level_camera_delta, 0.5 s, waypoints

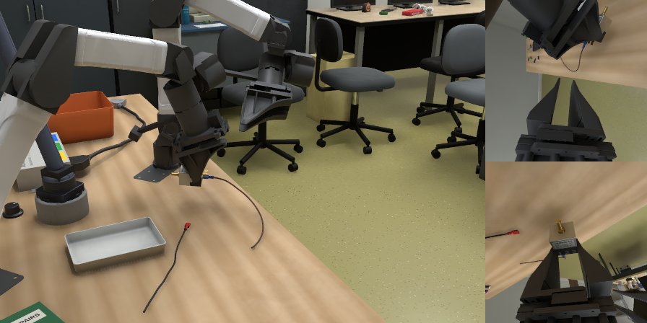R -99 461 1037, 34 93 10, 6 -12 99, 34. L 0 377 1101, -12 55 -82, -14 81 57, 22. Camera 1332, 0 39 92, 100 0 0

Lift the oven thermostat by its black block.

R502478490532484508490 L475505480494506513500
